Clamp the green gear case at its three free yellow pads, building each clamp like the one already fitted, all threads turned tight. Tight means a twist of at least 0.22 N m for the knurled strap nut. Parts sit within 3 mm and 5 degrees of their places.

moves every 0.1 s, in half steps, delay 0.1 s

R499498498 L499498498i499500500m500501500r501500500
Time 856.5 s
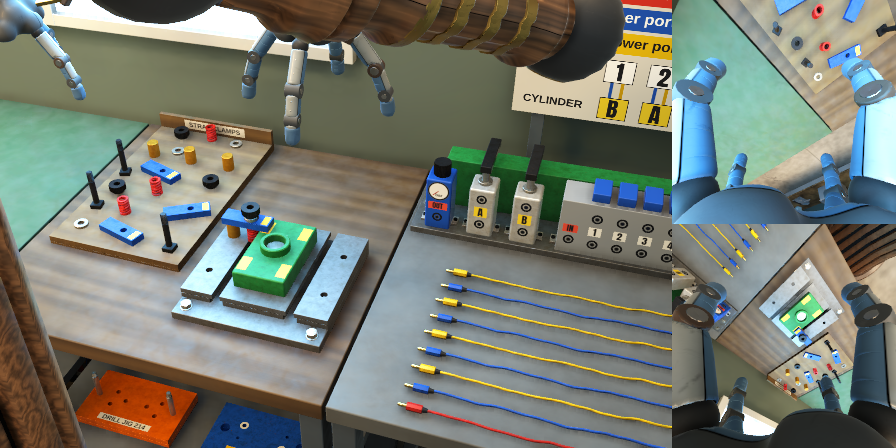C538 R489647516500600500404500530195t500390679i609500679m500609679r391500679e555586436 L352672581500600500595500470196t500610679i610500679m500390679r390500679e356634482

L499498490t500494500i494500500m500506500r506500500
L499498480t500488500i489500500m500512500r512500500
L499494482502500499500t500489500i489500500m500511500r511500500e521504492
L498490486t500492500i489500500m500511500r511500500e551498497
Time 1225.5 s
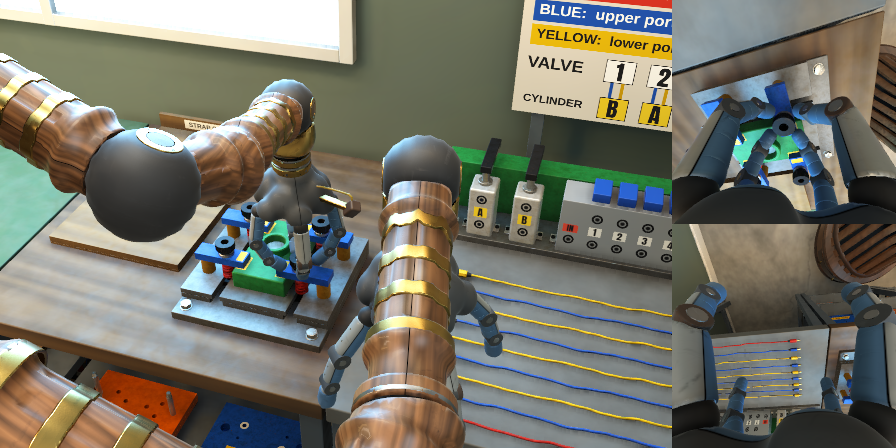C538 R517685413500600500466500594195t500390679i609500679m500609679r391500679e493624312 L479714502500600500528500404042t500531679i530499679m500470679r469500679e449609408

L496500501500400500500e519462516
L496498501500400500500
L498498501500400500500
L496498501500402500500e518464520
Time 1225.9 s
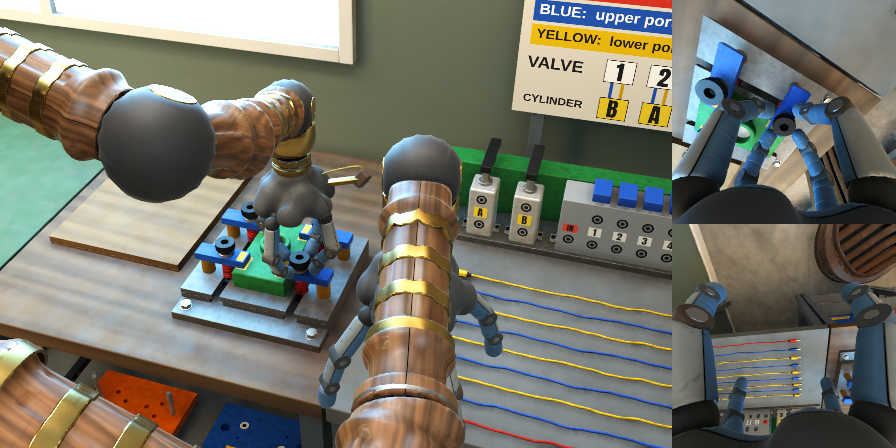C538 R517685413500600500466500594195t500390679i609500679m500609679r391500679e493623312 L479714502500600500587500450042t500531679i530499679m500470679r469500679e453600410

L498498501500402500500
L498498501500404500500
L498498501500404500500
L496498501500404500500e514470521
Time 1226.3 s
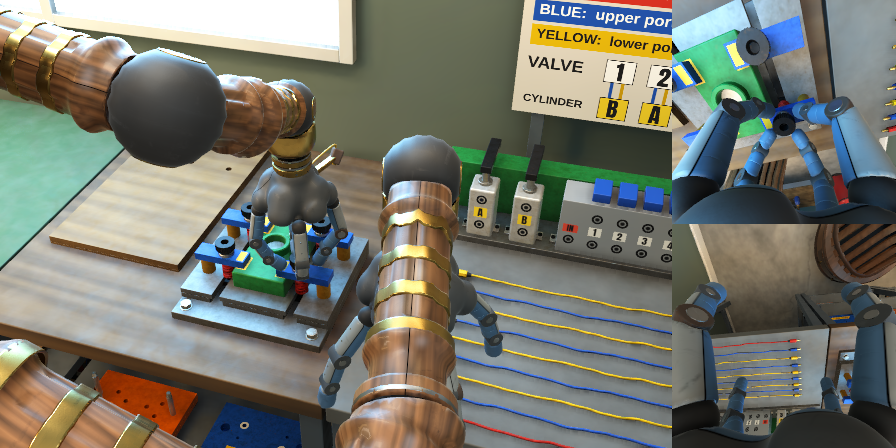C538 R517685413500600500466500594195t500390679i609500679m500609679r391500679e493624312 L479714502500600500598500522042t500531679i530499679m500470679r469500679e456592413

L496500501500406500500
L498498501500406500500
L498498501500410500500
L498498501500442500500
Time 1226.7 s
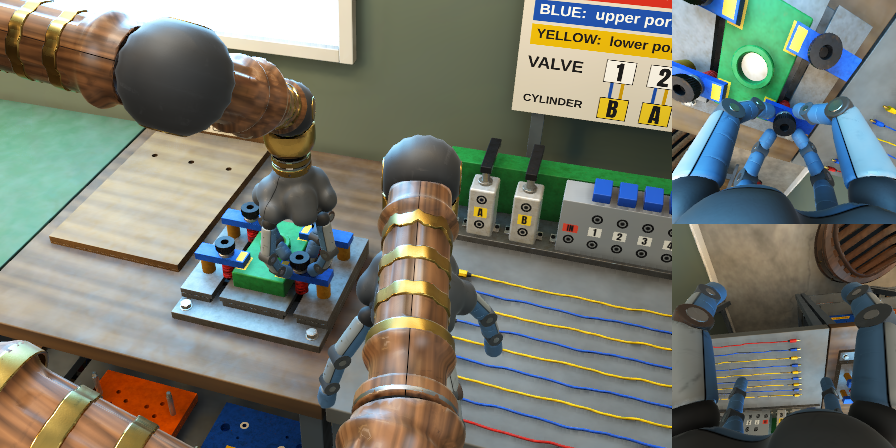C538 R517685413500600500466500594195t500390679i609500679m500609679r391500679e493624312 L479714502500600500558500581042t500531679i530499679m500470679r469500679e458586417

L496500501500478500500
hold
hold
hold
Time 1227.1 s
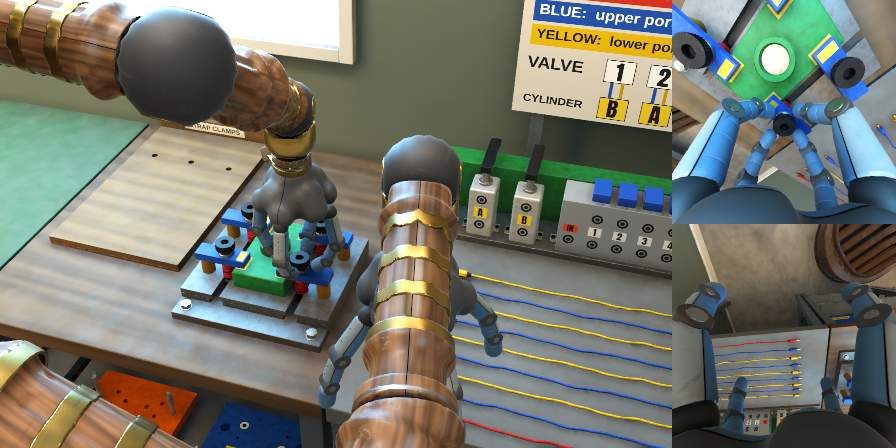C538 R517685413500600500466500594195t500390679i609500679m500609679r391500679e493624312 L479714502500600500535500594042t500531679i530499679m500470679r469500679e459585417

hold
L498500501
L498502501
Le505496511
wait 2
